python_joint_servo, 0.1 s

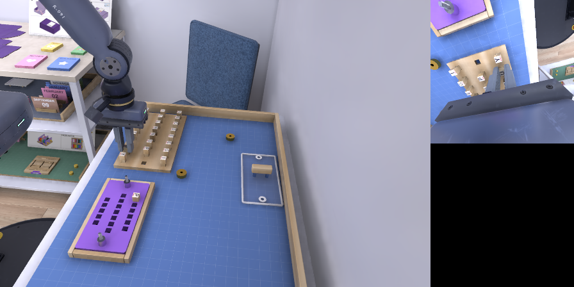R joints -11 45 103 0 33 -79, 442 74 48, -1 0 -100, -100 0 1, 12. Torso joints 538. Base. Camera 689 -509 518, -4 80 -60, 100 8 5
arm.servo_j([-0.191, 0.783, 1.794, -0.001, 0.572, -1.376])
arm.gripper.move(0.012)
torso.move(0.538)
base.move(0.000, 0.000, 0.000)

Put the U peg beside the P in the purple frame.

arm.servo_j([-0.191, 0.754, 1.793, -0.001, 0.602, -1.377])
arm.gripper.move(0.000)
